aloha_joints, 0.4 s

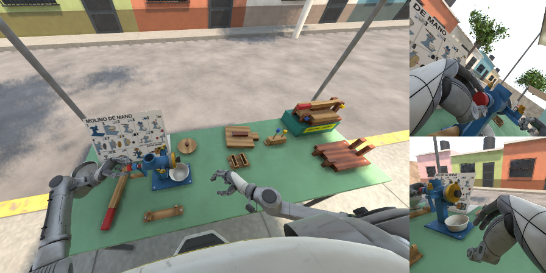R joints -7 56 -53 118 -68 -13 139, 363 -121 122, 17 67 -72, 93 13 34, 46, tips 13 19 134, 26 82 135, 7 82 136, -11 43 71. L joints 7 26 14 79 121 -84 -17, 513 280 170, -25 -97 -8, -91 26 -32, 25, tips 15 -30 134, 26 -70 135, 6 -71 135, -11 -46 60. Torso joints 825. Base. Head -12 49. Camera 130 -15 761, 64 -13 -75, -20 -98 0
[0.119, 0.460, 0.237, 1.374, 2.110, -1.467, -0.293, 0.24, 0.015, -0.030, 0.134, 0.026, -0.070, 0.135, 0.006, -0.071, 0.135, -0.011, -0.046, 0.060, -0.130, 0.978, -0.927, 2.056, -1.181, -0.230, 2.425, 0.45, 0.013, 0.019, 0.134, 0.026, 0.082, 0.135, 0.007, 0.082, 0.136, -0.011, 0.043, 0.071, 0.825, 0.000, 0.000, 0.000, -0.201, 0.852]

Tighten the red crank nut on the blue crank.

[0.122, 0.459, 0.236, 1.371, 2.111, -1.472, -0.297, 0.28, 0.015, -0.027, 0.134, 0.026, -0.073, 0.135, 0.006, -0.073, 0.135, -0.011, -0.045, 0.060, -0.131, 0.977, -0.926, 2.056, -1.182, -0.229, 2.426, 0.45, 0.014, 0.020, 0.134, 0.026, 0.082, 0.135, 0.007, 0.082, 0.136, -0.011, 0.044, 0.071, 0.825, 0.000, 0.000, 0.000, -0.200, 0.853]
